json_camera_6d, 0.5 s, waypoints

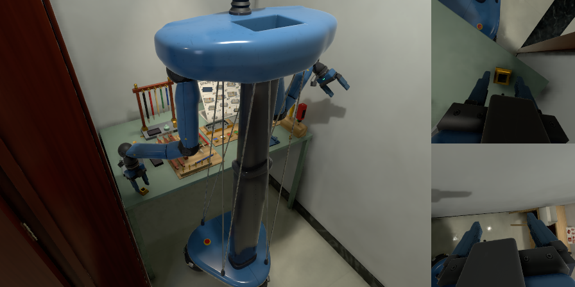R 661 -283 1386, 71 69 15, 37 -18 -91, 94. L -386 224 1355, 21 86 47, -60 49 -63, 52. Base. Camera 1851, -1 -79 -61
{"right": {"position": [0.661, -0.283, 1.386], "rotation": [0.602, -0.701, 0.383, 0.367, -0.184, -0.912], "gripper": 0.094}, "left": {"position": [-0.386, 0.224, 1.355], "rotation": [0.770, 0.147, -0.621, -0.601, 0.494, -0.628], "gripper": 0.052}, "base": [0.000, 0.000, 0.000]}

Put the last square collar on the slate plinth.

{"right": {"position": [0.661, -0.283, 1.386], "rotation": [0.602, -0.701, 0.383, 0.367, -0.184, -0.912], "gripper": 0.094}, "left": {"position": [-0.383, 0.241, 1.366], "rotation": [0.771, 0.149, -0.620, -0.601, 0.493, -0.629], "gripper": 0.012}, "base": [0.000, 0.000, 0.000]}
